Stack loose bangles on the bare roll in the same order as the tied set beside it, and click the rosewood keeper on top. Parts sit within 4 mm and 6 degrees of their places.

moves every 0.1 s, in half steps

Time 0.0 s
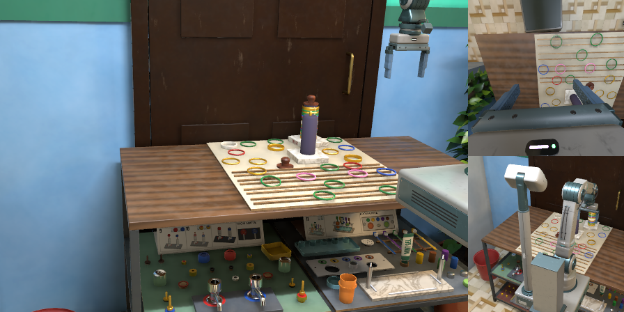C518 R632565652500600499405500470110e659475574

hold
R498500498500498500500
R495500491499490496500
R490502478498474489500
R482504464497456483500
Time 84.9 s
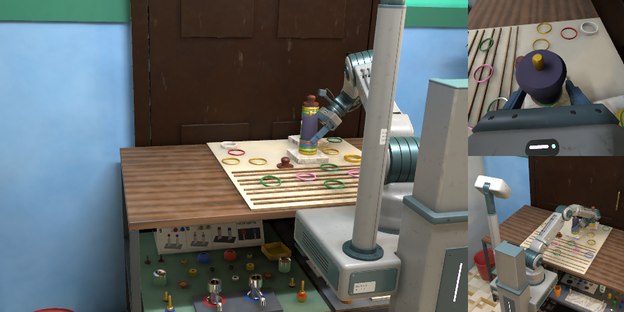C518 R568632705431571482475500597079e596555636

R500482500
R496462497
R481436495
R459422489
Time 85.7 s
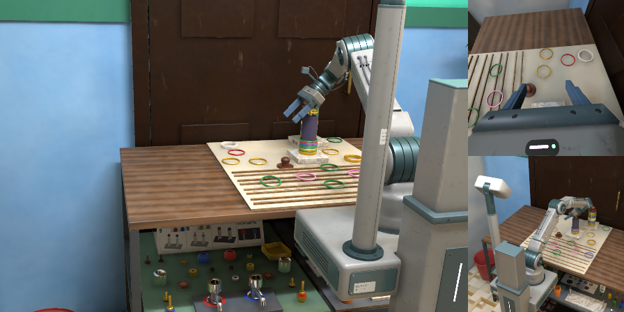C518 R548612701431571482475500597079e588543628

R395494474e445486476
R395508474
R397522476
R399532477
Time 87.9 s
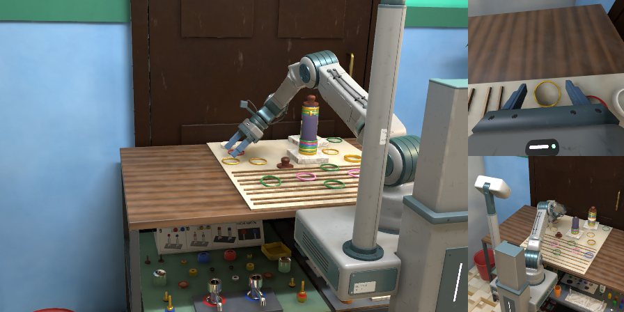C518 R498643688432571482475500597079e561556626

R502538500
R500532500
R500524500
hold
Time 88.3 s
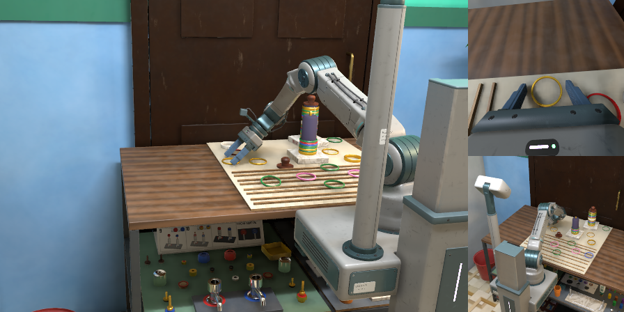C518 R498649688432571482475501597079e561560628

hold
R500504500502500500480
hold
hold
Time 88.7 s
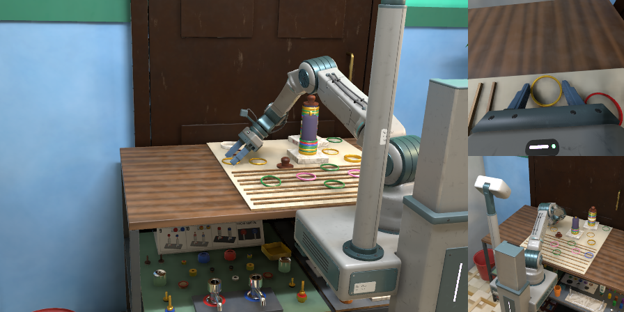C518 R498649688431570482475500597065e561560628

hold
R500500502500502498492
R502486502
R506464503502500500500
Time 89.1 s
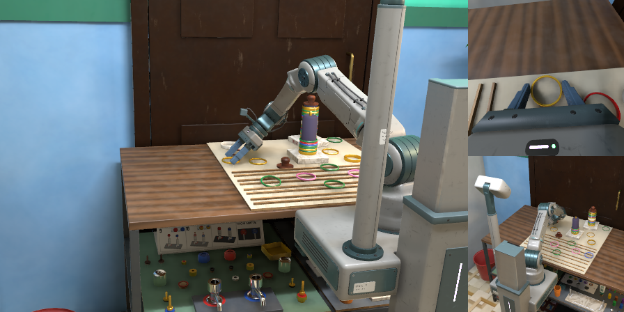C518 R498648689432571483476500597065e561559628

R522436504
R541418509500502500500
R560412514500504500500
R572418516500506500500
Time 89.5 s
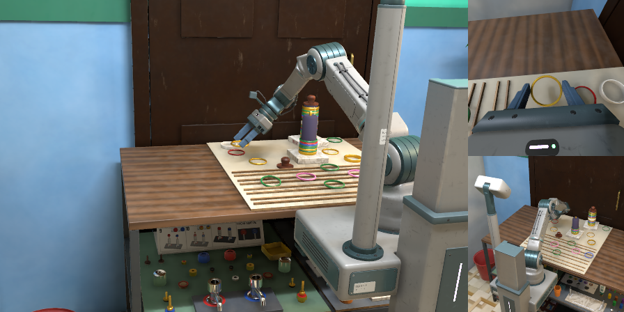C518 R508631691431571485478500597065e566550625

R580426518498508500500
R586430521498508500500
R588434521500508500500e537466488
R590438521500508500500
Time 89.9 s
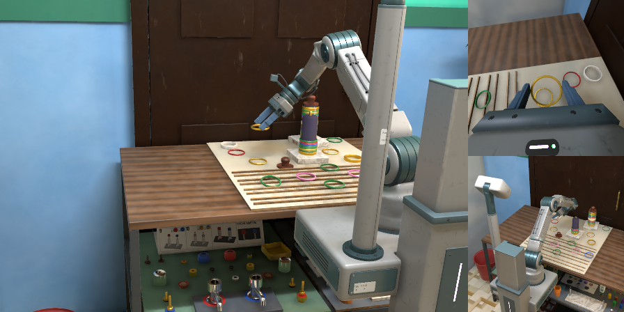C518 R525617695430571489484500599065e575541622

R592442522500508500500
R596444522500508500500
R598450523500508500500
R598454523500508500500
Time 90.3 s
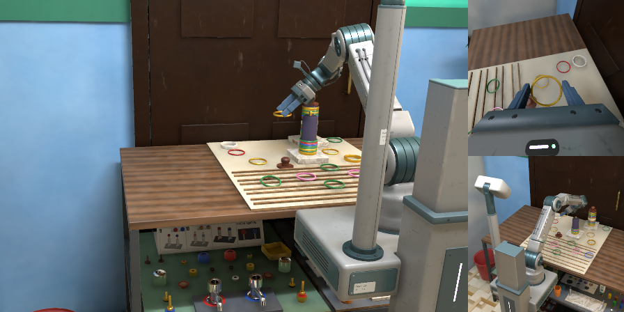C518 R545606700430571493490500599065e584536620

R601464525500506500500
R601472525500504500500
R590486521
R572498516500502500500
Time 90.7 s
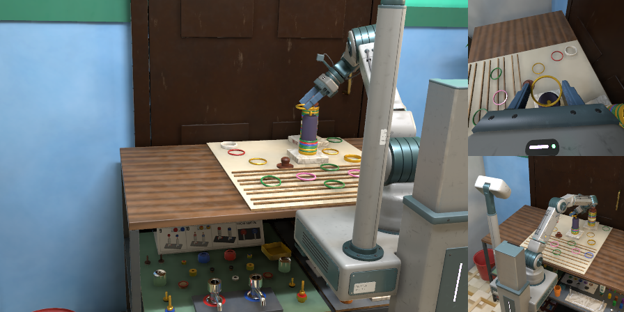C518 R564601705429571495492500600065e593536623

R547506510
R523510506
R506514501
R498518500
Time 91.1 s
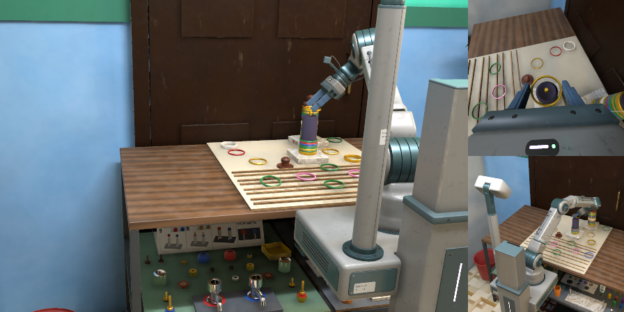C518 R569603706429571495493500600065e596538625

R496518499
R496516499
R498510500e491504505
R498506500
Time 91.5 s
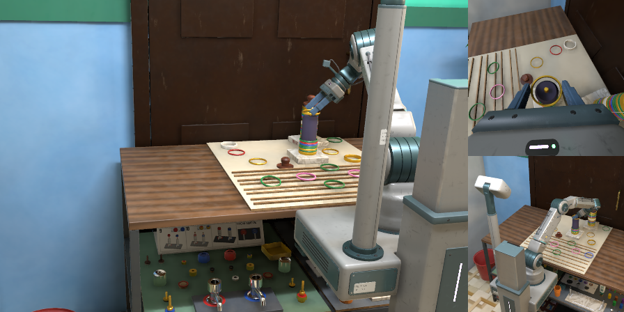C518 R568606706429571495493500600065e595539625

hold
hold
R502500500
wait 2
R500506500
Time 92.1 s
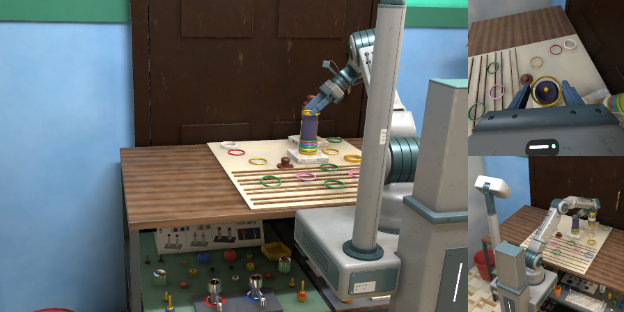C518 R568607706429571495493500600065e595539625

R502516500
R502532500
R502548500
R500566500
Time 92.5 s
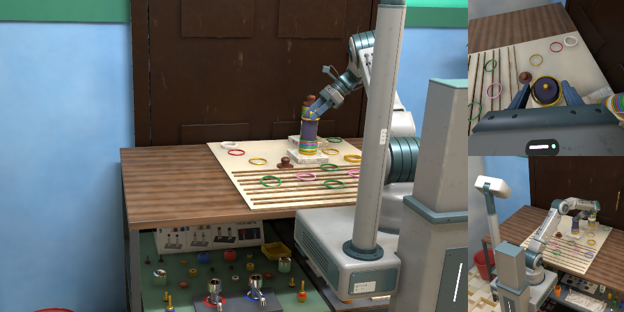C518 R569613706429571495493500600065e595541627

R500576500
R500572500
R500560500
R500540500
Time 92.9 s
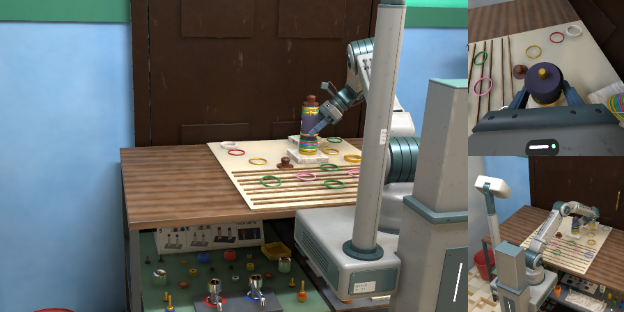C518 R569627706429571495493500600065e595546631

R500526500
R500510500
hold
hold
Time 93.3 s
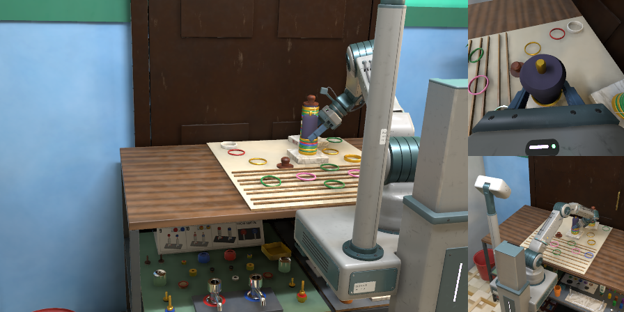C518 R569630706429571495493500600065e595548632

R500502500500500500515
hold
hold
hold
R500498500
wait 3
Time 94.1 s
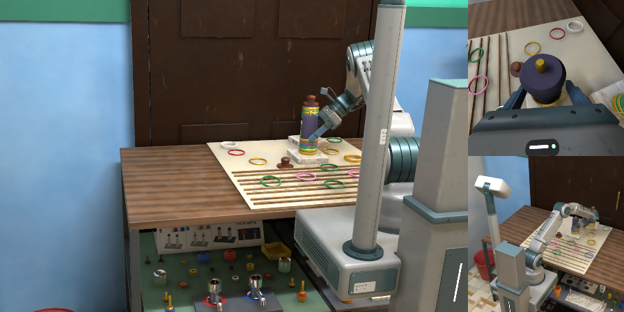C518 R569631706429571495493500600080e595548632

R500480500500502500500
R500456500500504500500
R498424500500508500500
R496402501500512500500
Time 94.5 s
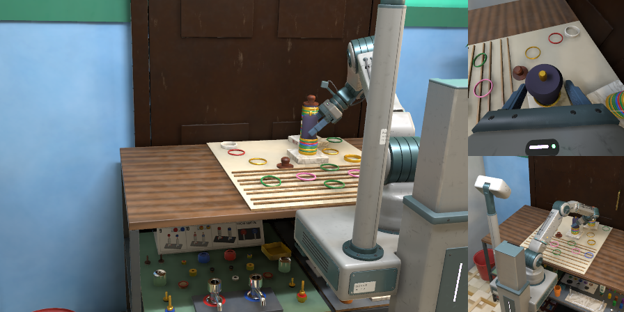C518 R568622706429571497496500600080e595543629

R487386504500514500500e487450459
R479386506500516500500
R459398515500518500500
R441414524500520500500
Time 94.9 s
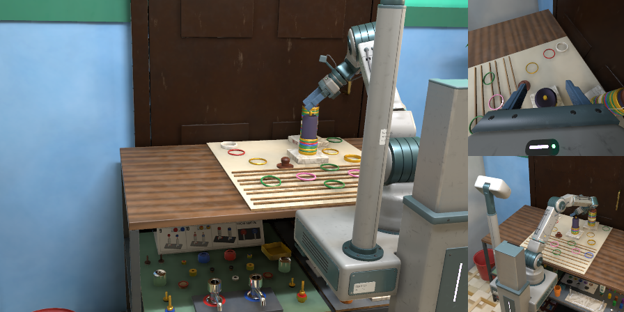C518 R564600708430571505507500600080e592534620

R419450533500520500500
R404486538500522500500
R400520542500522502500
R400540542500524502500
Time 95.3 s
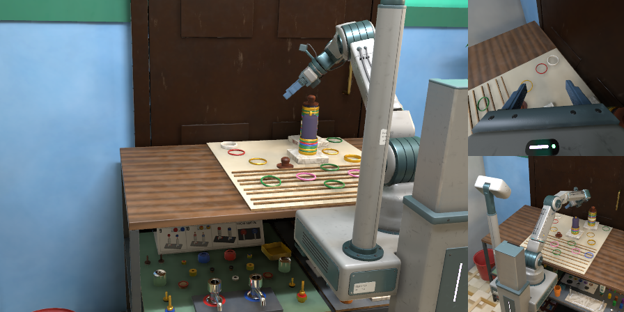C518 R545595715431571516522500597080e584535619

R404556540500524500500
R406564539502524500500
R412570538502522500500
R415574536500522500500
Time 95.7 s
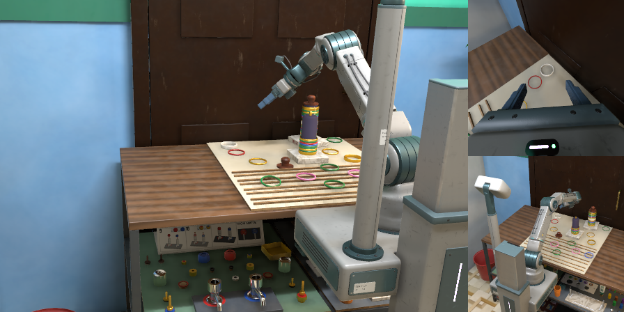C518 R526607723435571527538500592080e574542623

R417578534500522500500e442558517
R417580533502522500500e442562517
R419582533502520500500e446572517
R423582534500516500500
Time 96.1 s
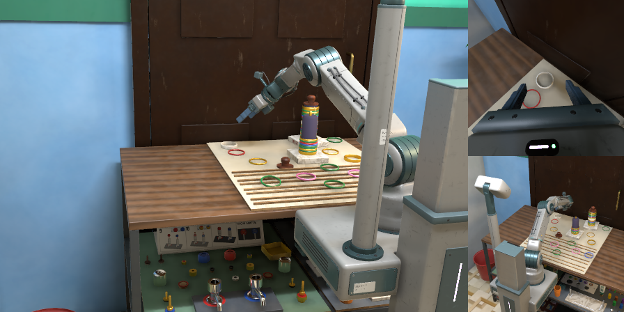C518 R509623730439571536552500586080e562555626

R432578529500514500500
R441566524502510500500
R460546518502508500500
R478532510
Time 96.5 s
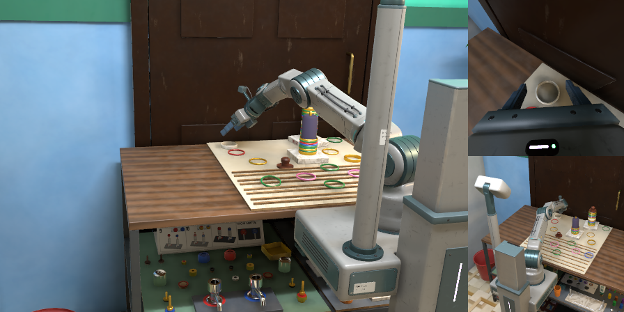C518 R497637735443571541558500581080e556571630

R491520505
R498512502
R500508500
hold
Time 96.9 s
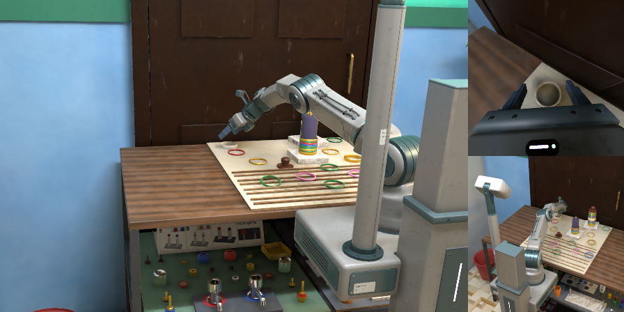C518 R496640736443571541559500581080e556574630

hold
hold
R502514500
R504528501
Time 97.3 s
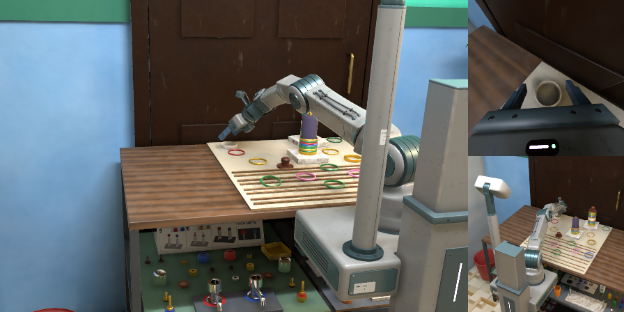C518 R496642735443571541558500581080e556575631

R504540501
R504540501
R502534500
R502524500
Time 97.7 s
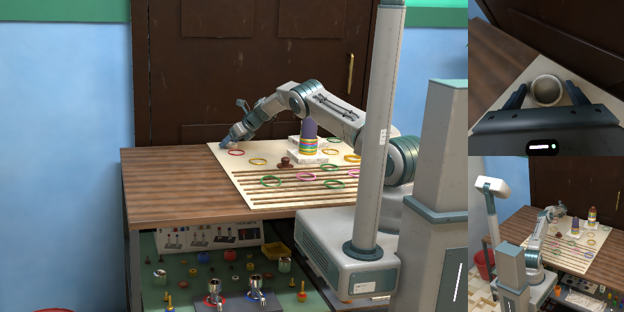C518 R496649736443571541558500581080e556579632

R500512500
hold
hold
R500504500500500500480
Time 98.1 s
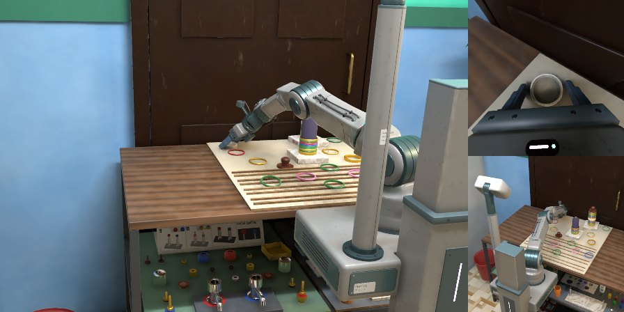C518 R496650736442571541558500581080e556579632

hold
hold
hold
R502500500
R502484500500500498493
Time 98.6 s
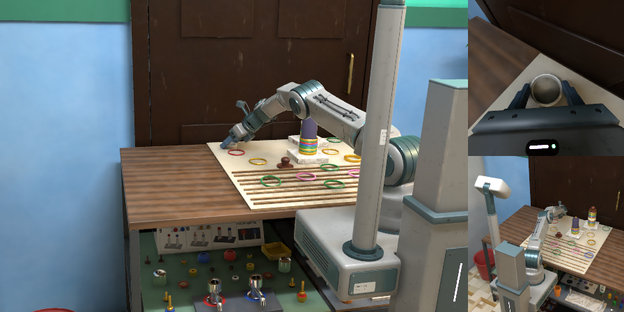C518 R496650735442571541558500581065e556579632

R507464497
R524434490500496500500
R546416481500490500500
R567414475500482500500e535412486
